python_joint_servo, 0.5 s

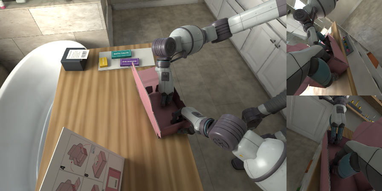R joints 61 27 -37 88 74 -77 -44, 737 -62 21, 1 8 -100, 20 98 8, 0, tips 19 59 150, 32 63 153, 6 64 154. L joints 66 46 -56 106 67 -50 -37, 712 97 32, 37 -2 -93, -19 98 -10, 4, tips 22 -50 151, 30 -73 153, 6 -74 153. Torso joints 495. Base. Camera 897 404 723, -7 -59 -81, -99 14 -2
right.servo_j([1.073, 0.474, -0.648, 1.537, 1.288, -1.340, -0.777])
right.gripper.move(0.000)
right.move_thumb(0.019, 0.059, 0.150)
right.move_index(0.032, 0.063, 0.153)
right.move_middle(0.006, 0.064, 0.154)
left.servo_j([1.145, 0.798, -0.980, 1.850, 1.165, -0.866, -0.653])
left.gripper.move(0.004)
left.move_thumb(0.022, -0.050, 0.151)
left.move_index(0.030, -0.073, 0.153)
left.move_middle(0.006, -0.074, 0.153)
torso.move(0.495)
base.move(0.000, 0.000, 0.000)

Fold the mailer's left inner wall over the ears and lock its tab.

right.servo_j([1.101, 0.475, -0.644, 1.557, 1.301, -1.378, -0.747])
right.move_thumb(0.025, 0.081, 0.140)
right.move_index(0.029, 0.048, 0.146)
right.move_middle(0.007, 0.054, 0.149)
left.servo_j([1.168, 0.779, -0.999, 1.847, 1.125, -0.919, -0.624])
left.gripper.move(0.000)
left.move_thumb(0.025, -0.071, 0.142)
left.move_index(0.029, -0.061, 0.148)
left.move_middle(0.006, -0.067, 0.151)
